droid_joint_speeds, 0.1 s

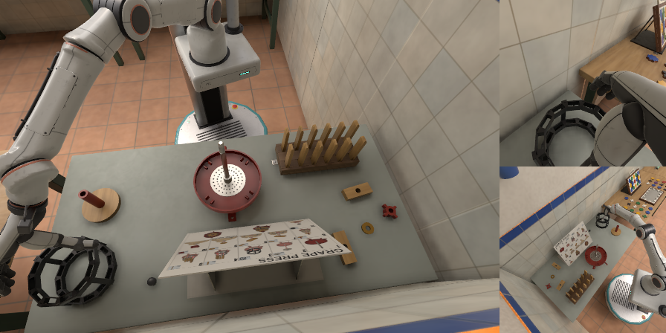R joints 47 61 50 -18 34 44, 689 -640 145, 40 9 -91, 9 -99 -6, 136, tips 21 -43 158, 30 175 158, 6 175 159, -18 176 154, -42 171 126. Torso joints 501. Base. Camera 945 -193 806, -44 19 -88, 39 92 0

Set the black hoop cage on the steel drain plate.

[-0.01, 0.13, -0.04, -0.01, -0.11, 0.08, 0.00, 0.000, 0.000, 0.000, 0.000, 0.000, 0.000, 0.000, 0.000, 0.000, 0.000, 0.000, 0.000, 0.000, 0.000, 0.000, 0.001, 0.000, 0.000, 0.00]
